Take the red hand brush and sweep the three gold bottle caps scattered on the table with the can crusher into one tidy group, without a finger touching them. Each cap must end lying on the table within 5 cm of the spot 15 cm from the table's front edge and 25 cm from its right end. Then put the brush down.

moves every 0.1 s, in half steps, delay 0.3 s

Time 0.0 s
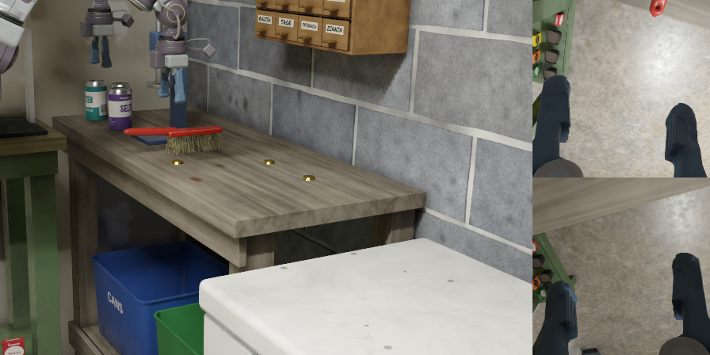C515 R450577697500600500552500414072e397492677 L399567763500600500552500414072e339491770

hold
B505498494
B516492480
B530484464
B539479453
B541478450
B535482458
B522489473
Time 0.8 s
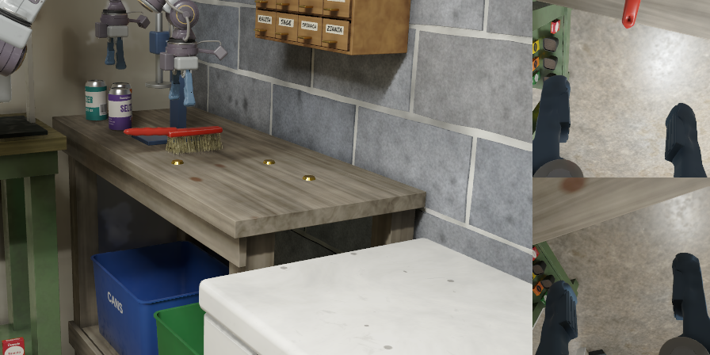C515 R461577686500600500543500410072e406492671 L416567756500600500543500410072e357491769

hold
hold
hold
hold
hold
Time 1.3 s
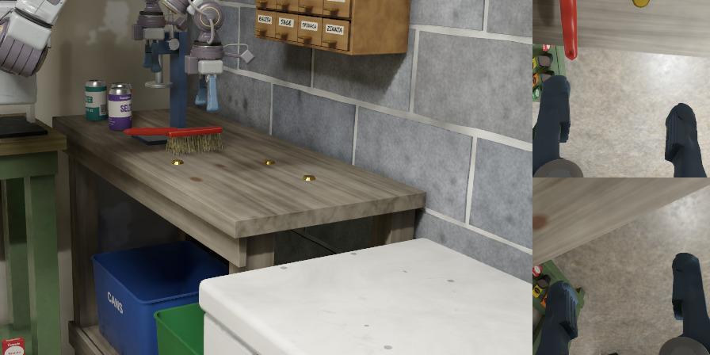C515 R471577675500600500535500407072e414492665 L432567749500600500535500406072e374491767

hold
L505510511500498500492
L513520525500496500500
L524538547500492500500
L533554565500488500500
L540568582500486500500
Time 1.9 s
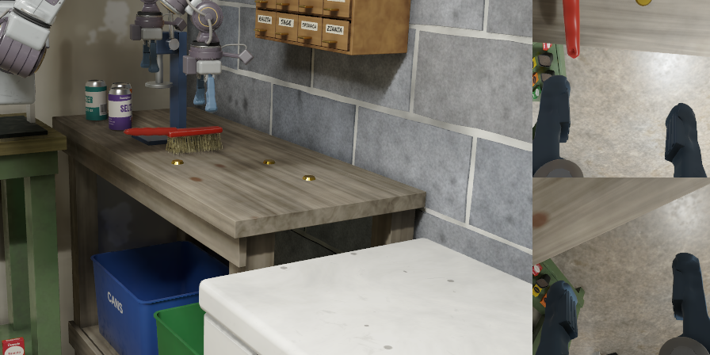C515 R470577676500600500536500407072e414492665 L432568750500600500536500407072e374492768

L544576594502484499500
L548584599502484499500
L548588599502484499500
L542592588502484499500
L534590574502488499500
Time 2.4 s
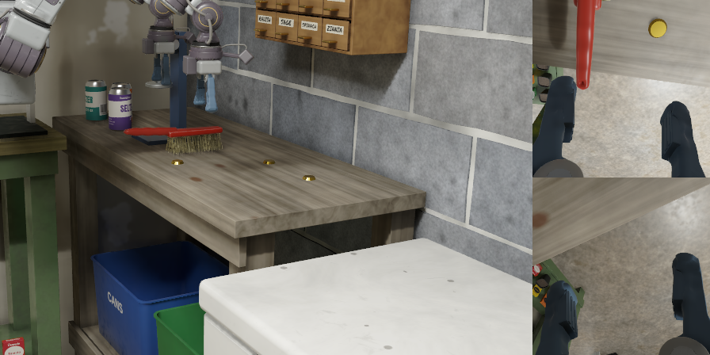C515 R470577676500600500536500407072e414492665 L439580764499600500544500410064e383499773

L524578549502492499500
L514562529
L507538512
L504520505
hold
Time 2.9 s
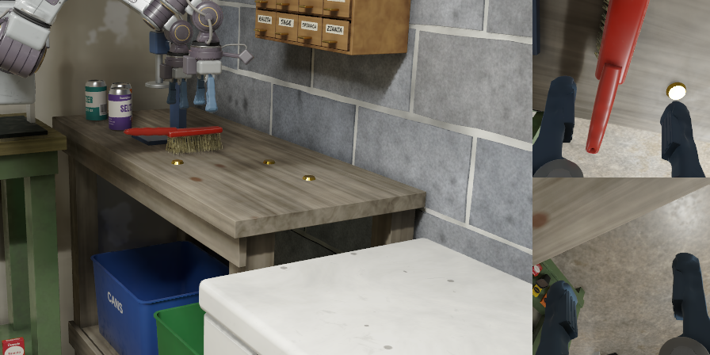C515 R470577676500600500536500407072e414492665 L446597779499600500551500414064e392511778

hold
hold
L498516501499498498497
L497536500499498498493
L497562500
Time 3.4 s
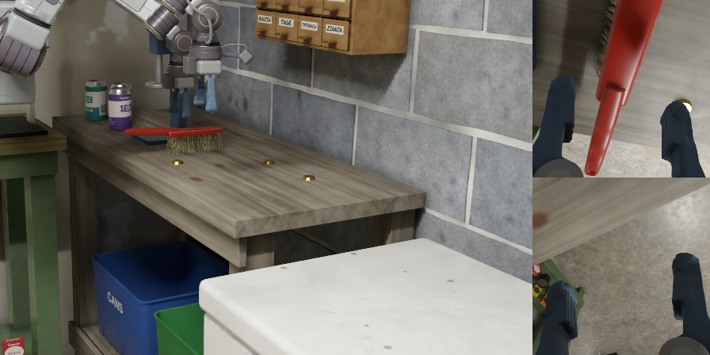C515 R470577676500600500536500407072e414492665 L447600780500600500551500414064e393512779

L496576498500500500491
L496574498
L496562501
L497540500
hold
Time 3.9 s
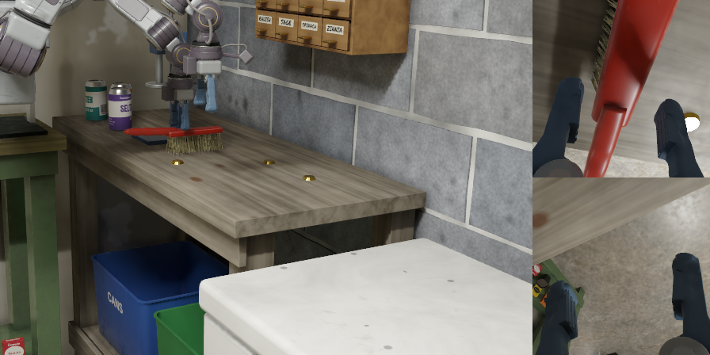C515 R470577676500600500536500407072e414492665 L446611780500600500552500415054e396519780

L500508500
L500502500500500500460
L500500500500500500460
L500500500500500500460
hold
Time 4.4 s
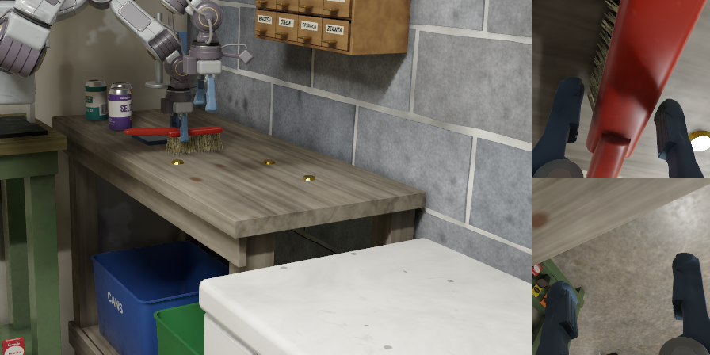C515 R470577676500600500536500407072e414492665 L446616780500600500552500415054e397522780

L500500500500500500460
L500500500500500500461
hold
hold
L500498500
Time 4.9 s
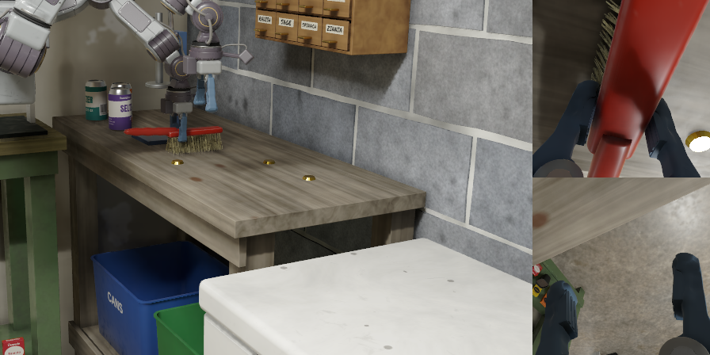C515 R470577676500600500536500407072e414492665 L446616780500600500552500415031e397522780

L500486500
L500472500
L500460500
L500460500
L500468500
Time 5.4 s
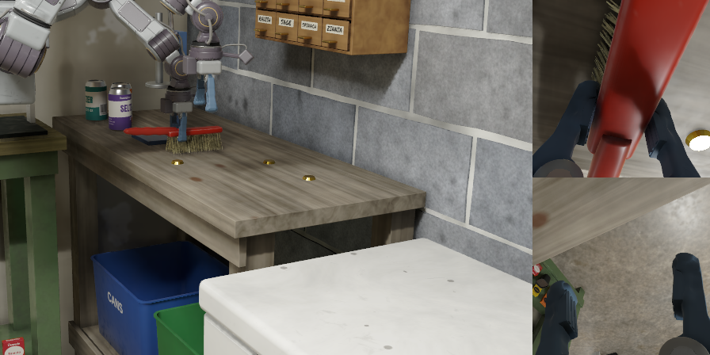C515 R470577675500600500536500407072e414492665 L446615780500600500552500415031e397521780

hold
hold
hold
hold
hold
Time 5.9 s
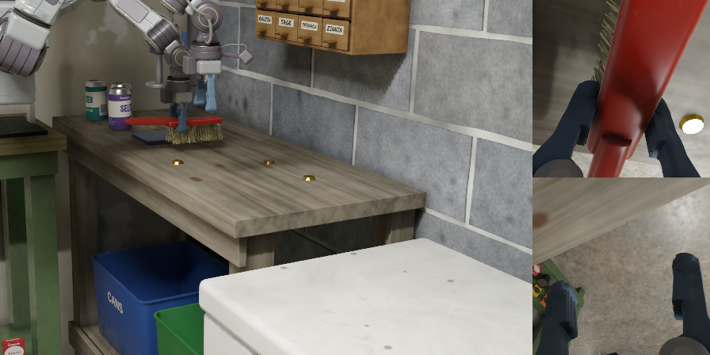C515 R470577676500600500536500407072e414492665 L446609780500600500552500415031e395517780

B501496499
B504488497
B508478495
B512469492
B515461490
B517454489
B519448487
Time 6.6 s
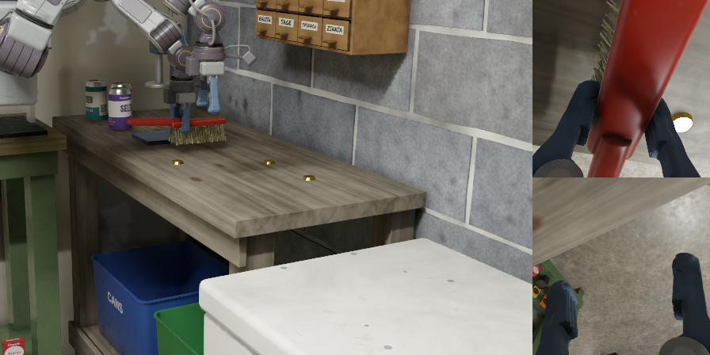C515 R474577669500600500535500406072e419492657 L451609774500600500551500414031e402517772

L502498499 B521443486
B522439485
B523437484
B523435484
B524435484
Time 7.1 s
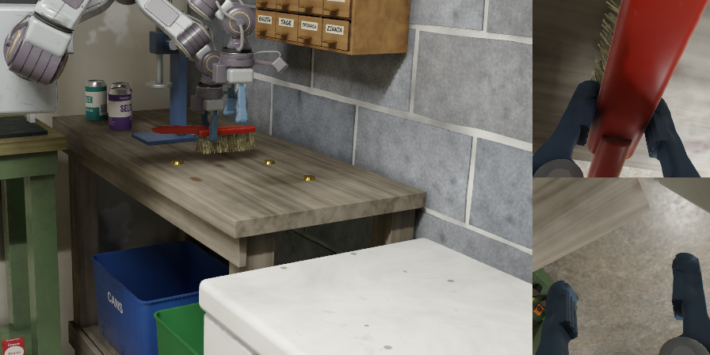C515 R491577641500600500530500405072e436492630 L473609747500600500547500412031e425517746

B523437484
B522440485
B521443486
B519448487
B517454488
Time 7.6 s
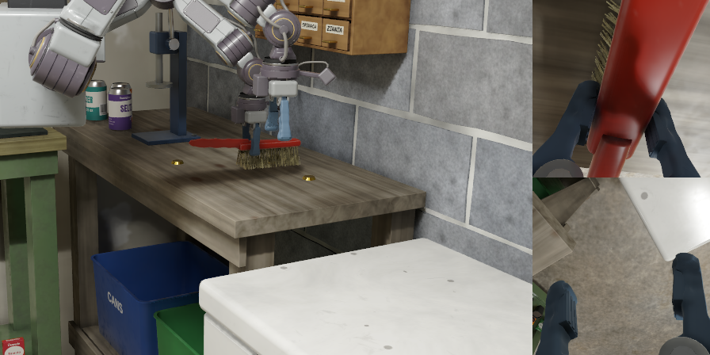C515 R511577604500600500524500403072e455492597 L499609711500600500541500409031e451517714

B514461490
B512469492
B509477495
B505486497
hold
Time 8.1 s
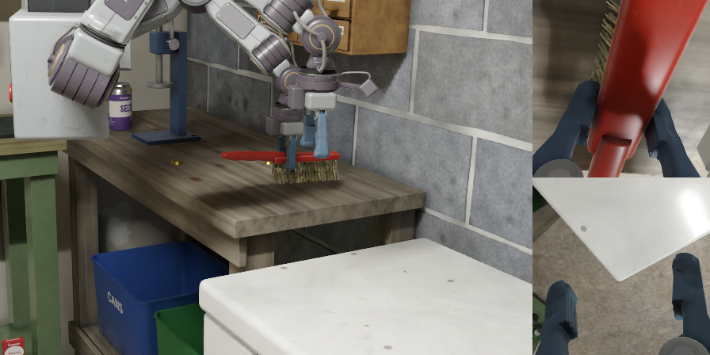C515 R524577576500600500520500402072e467492574 L516609683500600500537500407031e467517690

hold
hold
hold
hold
hold
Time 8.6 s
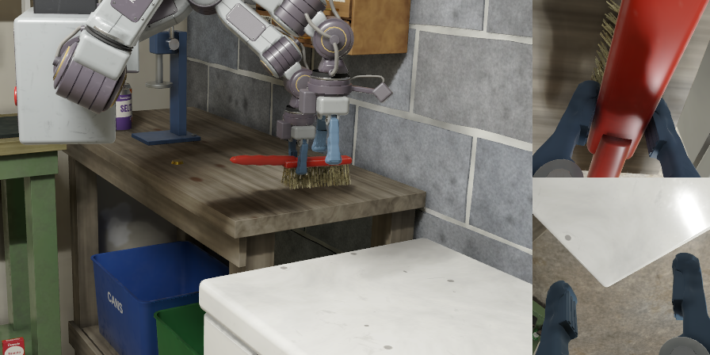C515 R526577571500600500519500402072e468492570 L519609679500600500537500407031e469517687

L508498507500488500500
L516500515500476500500
L529500526498458501500
L540500535498446501500
L547502540500438500500
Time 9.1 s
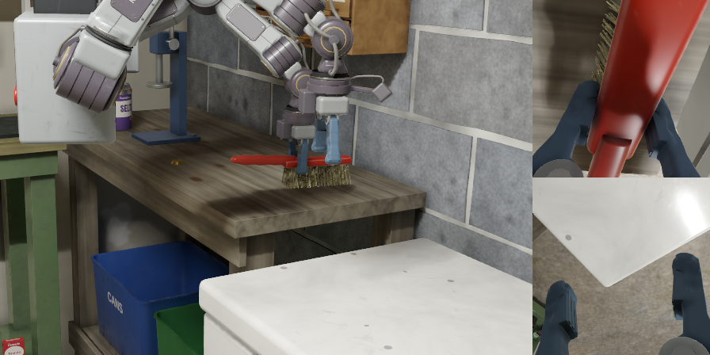C515 R526577571500600500519500402072e468492570 L520609679500600500541500409031e470518687

L549502543500434500500
L548502542502434499500
L542506541502438499500
L526518533502452499500
L508530528502468499500
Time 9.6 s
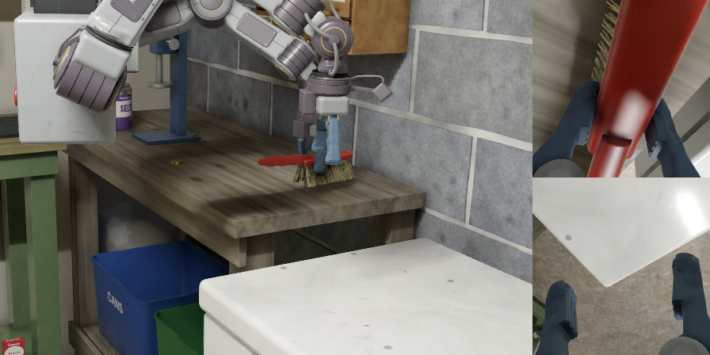C515 R526577571500600500519500402072e468492570 L529610687499600499574500433031e473526689

L486534525502480499500
L468530528500486500500
L452520533500488500500
L442508535500484500500
L445502533500472500500
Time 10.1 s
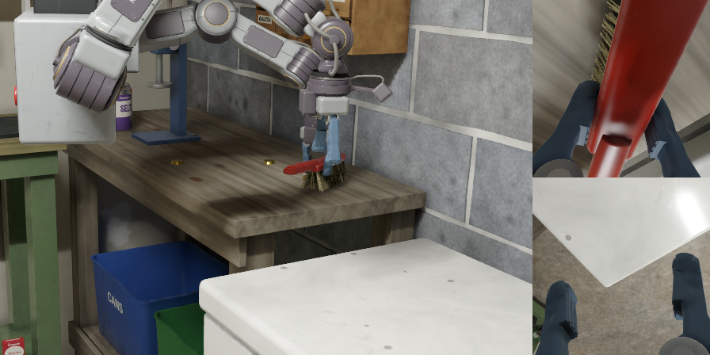C515 R526577571500600500519500402072e468492570 L530615693499600499588500453031e474532692

L451500531498460501500
L457500526498446501500
L458500524498438501500
L455500520498432501500
L455502516498432501500
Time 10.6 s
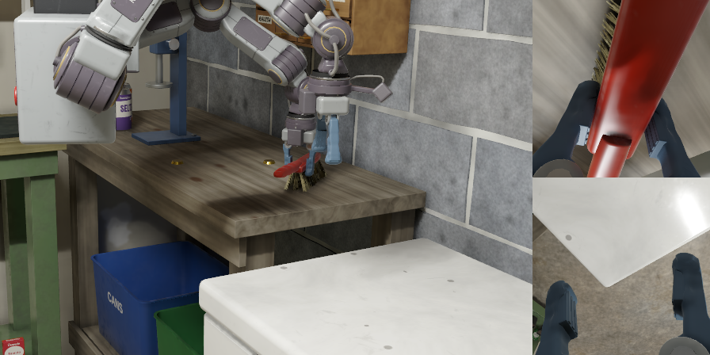C515 R526577571500600500519500402072e469492570 L520616699500600499596500472031e469526702

L454500511498430501500
L454500509498432501500
L456500505498442501500
L466498500498456501500
L484488502498474501500
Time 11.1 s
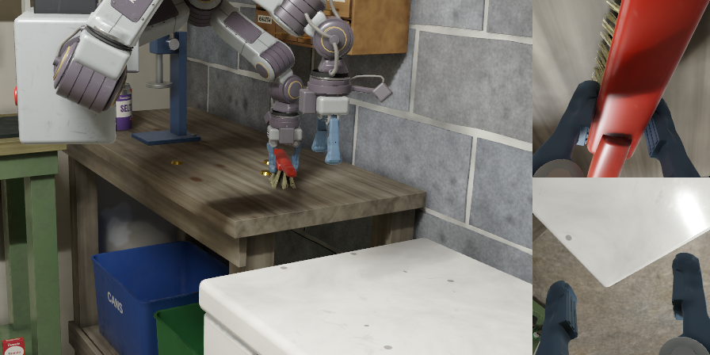C515 R526577571500600500519500402072e469492570 L511616702500600500598500520031e464524711

L502474509
L507464520500502500500
L496464532500514500500
L470474547500528500500
L445484563500540500500
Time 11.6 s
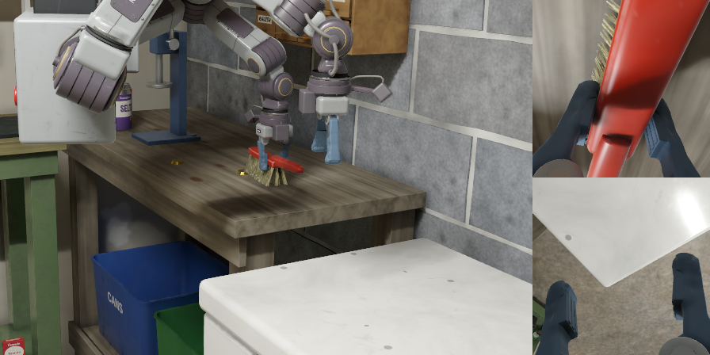C515 R526577571500600500519500402072e469492570 L508613704500600499592500538031e461522714

L421492575500552500500
L407496586500560500500
L396498591500564500500
L393500594501566502500
L391500595501566502500
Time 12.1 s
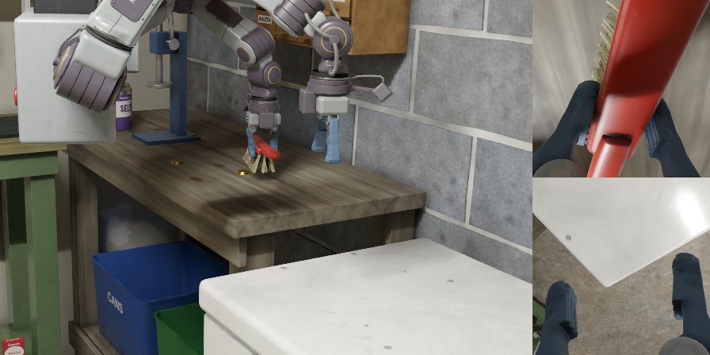C515 R526577571500600500519500402072e469492570 L497610716501600498599500511031e451517722

L391500595501566502500
L391500595501566502500e407496539
L391500595501566502500
L391500595501566502500
L391500595501566502500e430484506
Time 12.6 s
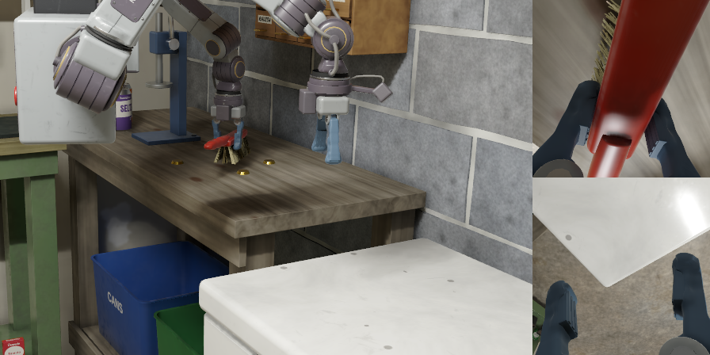C515 R526577571500600500519500402072e469492570 L476610735500600498594499466031e432514732

L391500595501566502500e457470489
L392500596503566500500e483462477
L400498591502560499500e502466476
L410494581502554499500e513474478
L430494564503542500500e518484484
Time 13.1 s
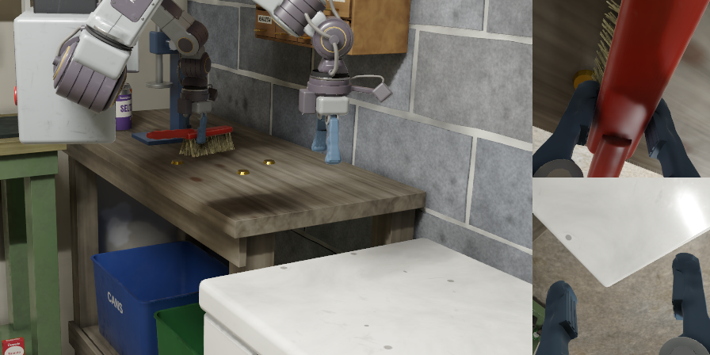C515 R526577571500600500519500402072e469492570 L454611753499600498568499427031e420511733

L450494547503530500500e522492489
L471496528503518500500e515496494
Le510498497
hold
L498498501
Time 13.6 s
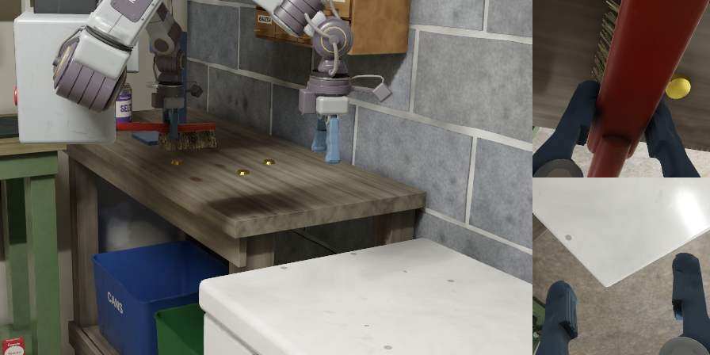C515 R526577571500600500519500402072e468492570 L441610765499600499545500411031e423507730

hold
hold
L504514495e512508503
L509528488500502500500e525514504
L515536474e530516503
L522532462499500498500
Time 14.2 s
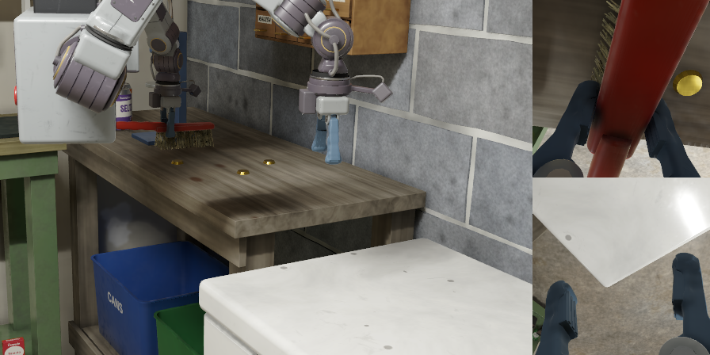C515 R526577571500600500519500402072e469492570 L440610766499600500544500410031e424507730

L529520442499496498500
L536510424499494498500
L541502413500488500500
L543500406498484501500
L546502407500480500500
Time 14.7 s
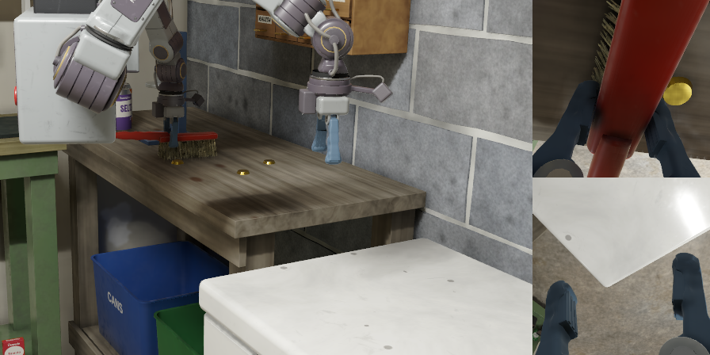C515 R526577571500600500519500402072e469492570 L444616759499600500545500410031e428508730

L549502407500478500500
L551502408500476500500
L553502409497474500500
L557502411497474500500
L560500416497474500500
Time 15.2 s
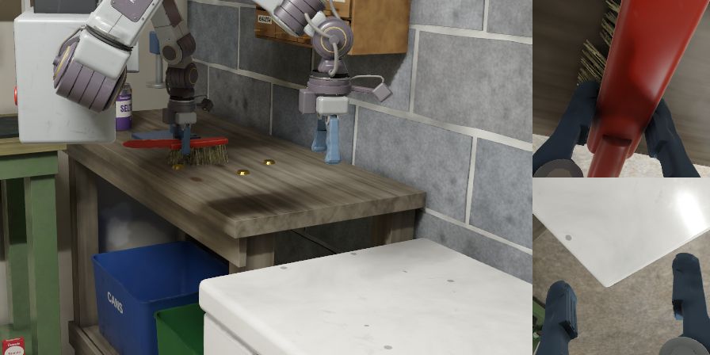C515 R526577571500600500519500402072e469492570 L453616741499600500555501417031e434505725

L566502417497476500500
L567500419499476498500
L569502422499476498500
L570502426499476498500
L561502438497480500500
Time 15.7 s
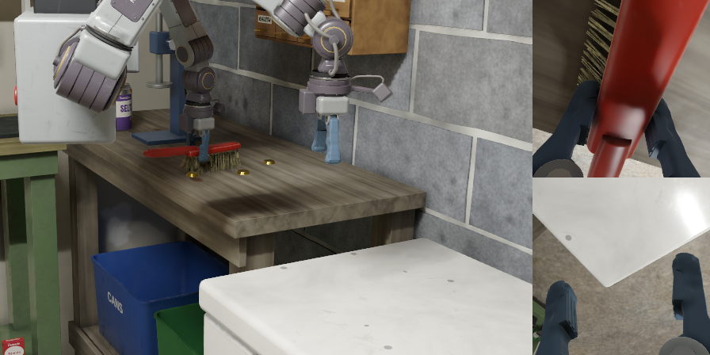C515 R526577571500600499519500402072e469492570 L465616724499600500569501428031e442505720

L547498453497486500500
L522488476
L503476498
L492466526502504499500
L489464550502510499500
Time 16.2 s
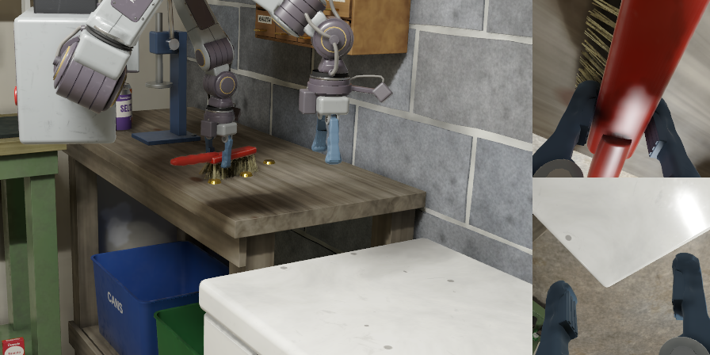C515 R526577571500600499519500402072e469492570 L477616712499600499579500438031e450507714

L497474577500522500500
L506484600500530500500
L516492617500538500500
L519496627503542500500
L521498633503544500500
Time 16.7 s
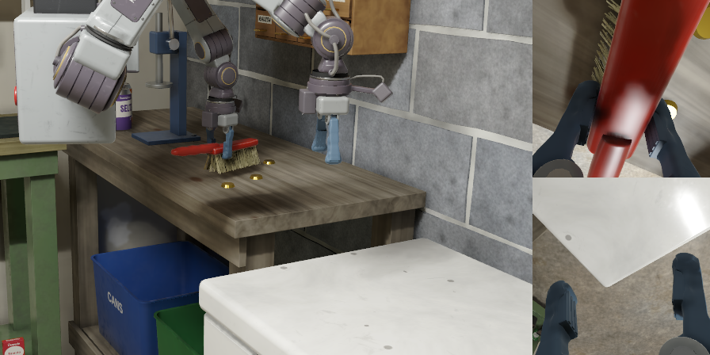C515 R526577571500600500519500402072e469492570 L476611719499600498574499433031e444504717

L522498638503546498500
L522498638502546499500
L521498636502546499500
L521498626502542499500
L518498613503538498500
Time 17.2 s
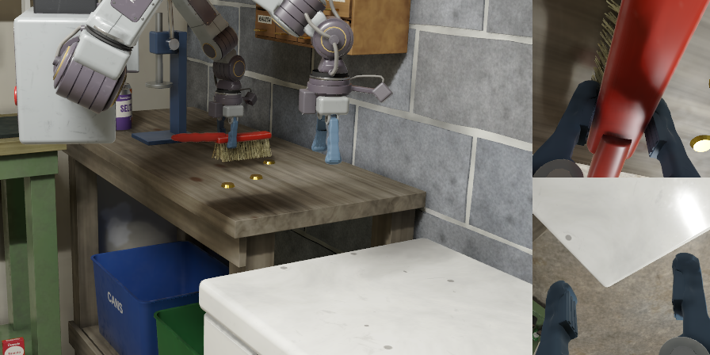C515 R526577571500600500519500402072e469492570 L480611745499600498552499415031e446511721

L515498588503530498500
L510498565503522498500
L506498538
hold
hold
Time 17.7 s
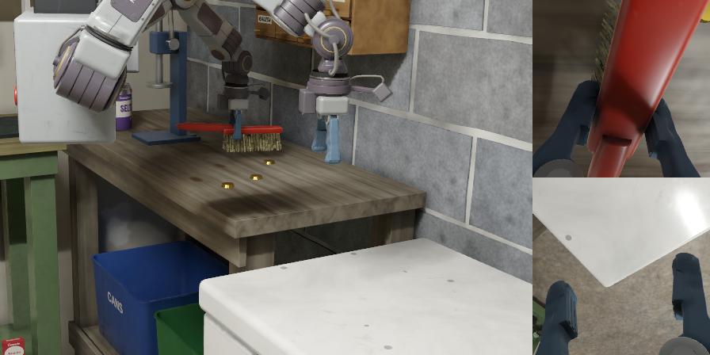C515 R526577571500600500519500402072e469492570 L483610767499600499528499404031e449521727

hold
hold
L502514493
L505528484
L509536468500504500500
L513532453500506500500
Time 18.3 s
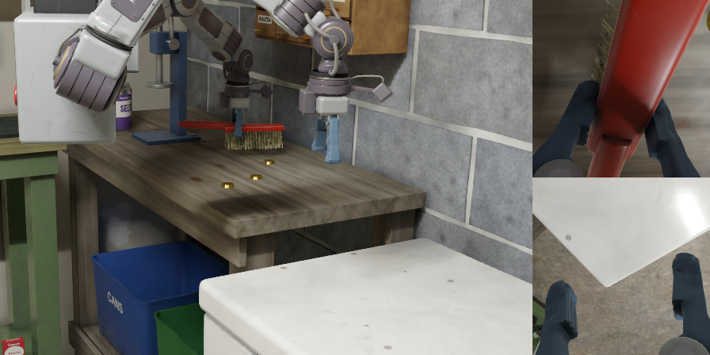C515 R526577571500600500519500402072e469492570 L484610771499600500524500403031e449523727

L517520435500512500500
L522510419500518500500
L522502412500530500500
L521502407500546500500
L515502405498558501500
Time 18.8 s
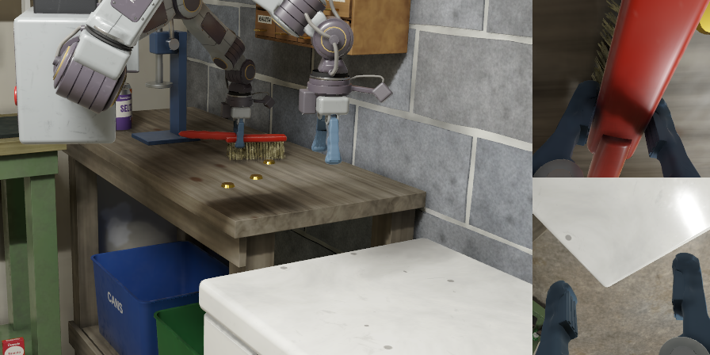C515 R526577571500600500519500402072e469492570 L486616762499600500520500402031e453522724

L508500400498568501500e519468454
L498500395498572501500
L488500395498574501500
L478502399498572501500
L473500408498568501500
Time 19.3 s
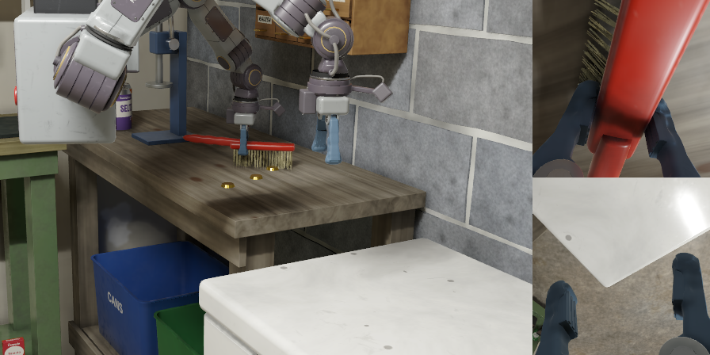C515 R526577571500600500519500402072e469492570 L490616744499600501485501401031e457515715

L472500424498554501500
L474498445498540501500
L487488472
L501476494
L509466498500500500500
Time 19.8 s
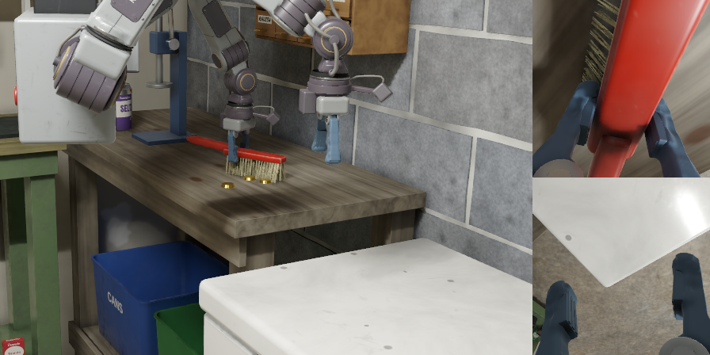C515 R526577571500600499519500402072e469492570 L485616725499600501443500418031e458509705

L510464490500494500500
L500474463500488500500
L490484435500482500500
L481492407499476498500
L474496387499472498500
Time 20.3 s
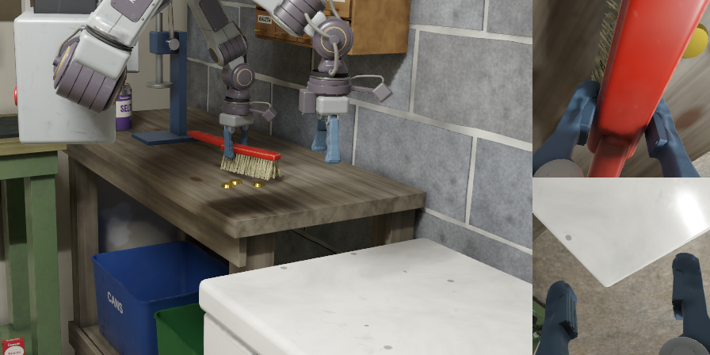C515 R526577571500600500519500402072e469492570 L485612722499600501439500421031e456505702

L471498375500468500500
L470498371500468500500
L470498378498470501500
L474498390498472501500
L479498414498478501500
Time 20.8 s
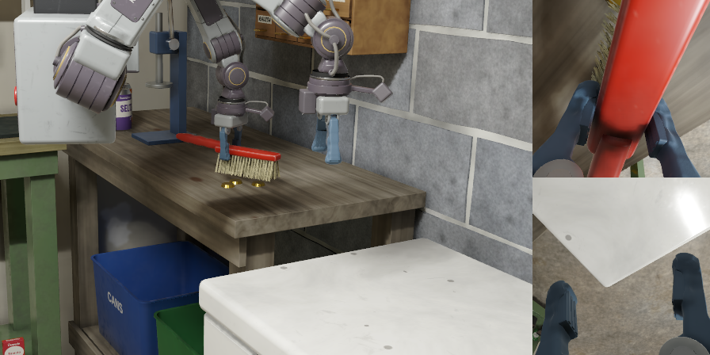C515 R526577571500600499519500402072e469492570 L481610703499600501454501411031e455500692

L484498437497484500500
L490498463
hold
L500500493500498500500
hold
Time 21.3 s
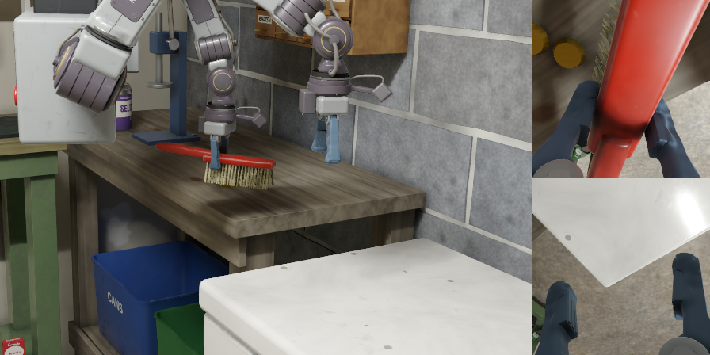C515 R526577571500600499519500402072e469492570 L477610684499600500469500405031e455498685

hold
L500498500
L500500500
L502512503500498500500
L504526509500496500500
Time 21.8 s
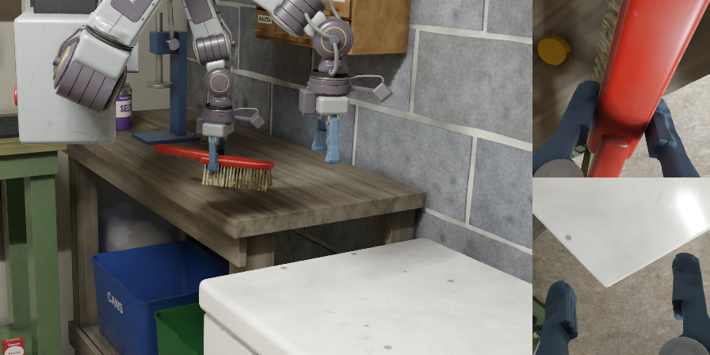C515 R526577571500600500519500402072e469492570 L477610682499600500471500404031e455498684

L508534521500492500500
L512532533499490498500
L515522548500488500500
L519510556500486500500
L519502550500476500500
L517500537502466499500
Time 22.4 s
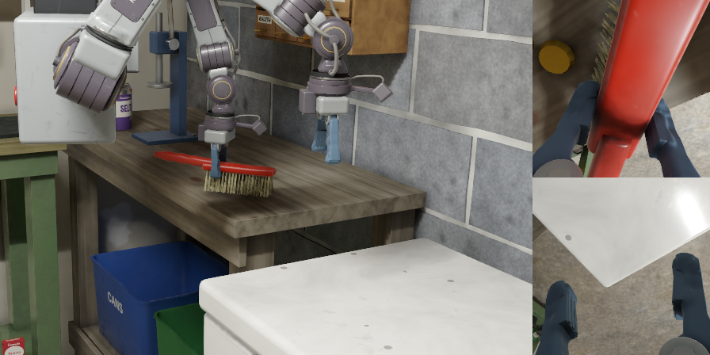C515 R526577571500600500519500402072e468492570 L478616686499600500475500403031e459503687

L515500527502452499500
L514500522500442500500
L514500522500434500500
L514502522499432498500
L508502521502440499500
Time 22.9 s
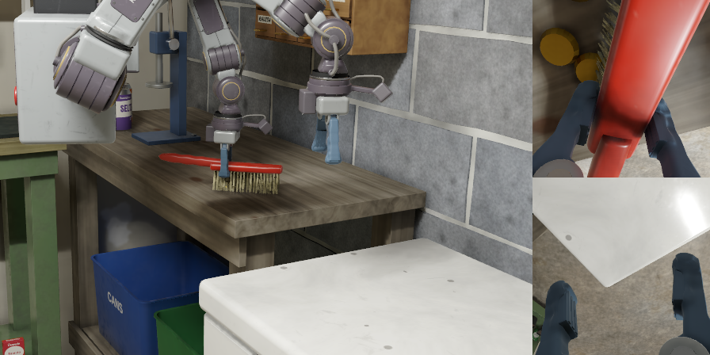C515 R526577571500600500519500402072e469492570 L481616694498600500496500400031e459504693

L504500519500452500500
L506490508500468500500
L508478494
L515468474
L522464459
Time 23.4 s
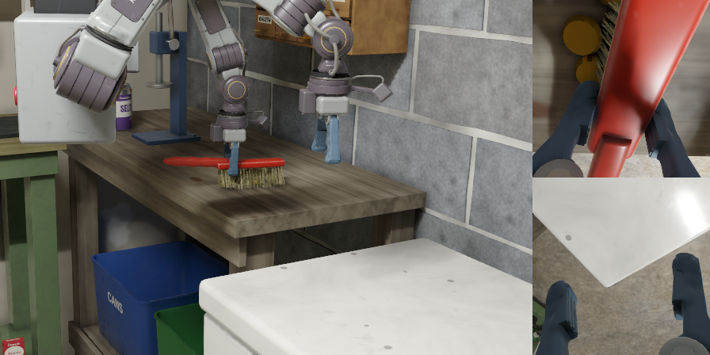C515 R526577571500600500519500402072e469492570 L483616698499600499536500407031e459505698

L525472457
L524482462
L517490475
L509494486
hold
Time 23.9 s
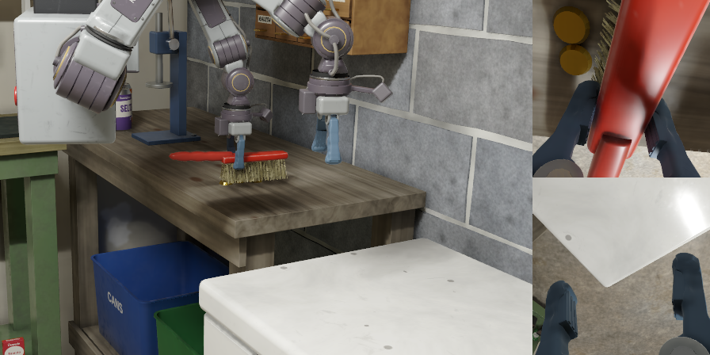C515 R526577571500600500519500402072e469492570 L487611693499600499541500409031e457502693

hold
hold
L506502491502500499500
L510508483
L515518477
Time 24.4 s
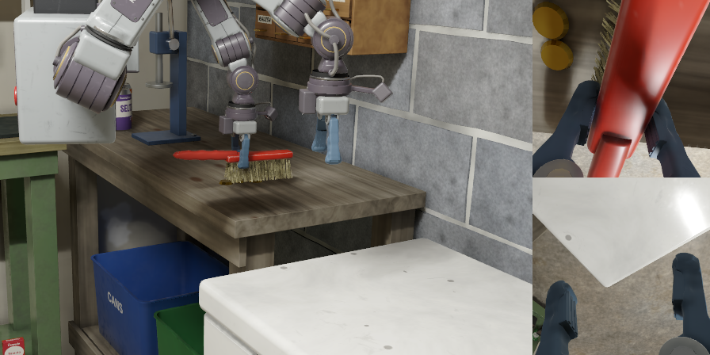C515 R526577571500600500519500402072e469492570 L488610690499600499541500409031e457502692

L515528477500500497500
L511530482
L506528491
hold
L502508499
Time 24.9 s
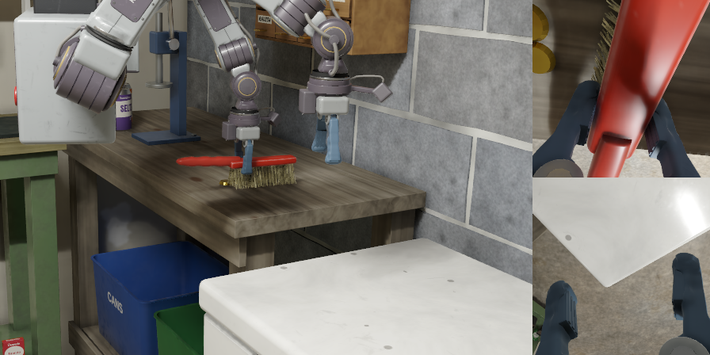C515 R526577571500600500519500402072e469492570 L491614687499600500541500409031e461505690

hold
hold
hold
L500502500500500500525
hold
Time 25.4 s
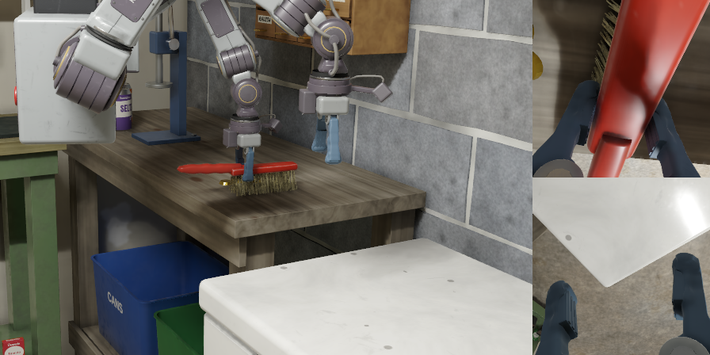C515 R526577571500600500519500402072e469492570 L491616686500600499541500409031e462507690

hold
hold
hold
hold
hold
hold
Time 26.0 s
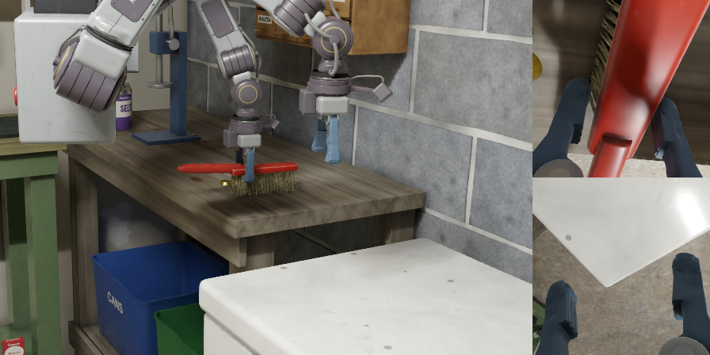C515 R526577571500600500519500402072e469492570 L491617686500600499541500409054e462507690

L500492500500500500504
L500480500
L500458500500500500508
L500432500
L500414500500500500504
L500406500
